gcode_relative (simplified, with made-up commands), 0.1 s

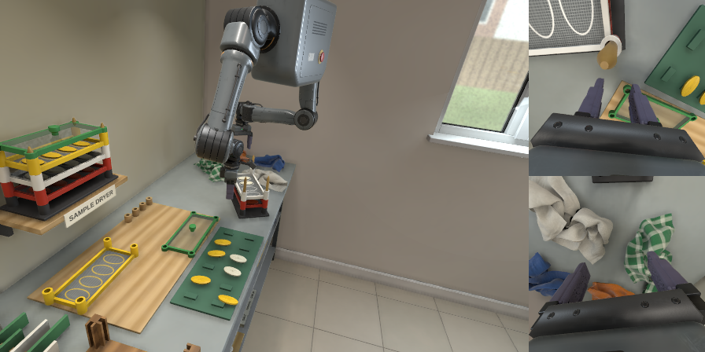R 339 -260 982, 0 0 -100, 57 82 0, 94. L 146 109 923, 0 0 -100, -52 85 0, 42. Base. Camera -461 1052 1546, 39 -81 -43, -87 -48 11

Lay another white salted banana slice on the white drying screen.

T2 G91 G1 X-13.7 Y18.4 Z-4.7 A0.0 B0.0 C-1.3 S42.2
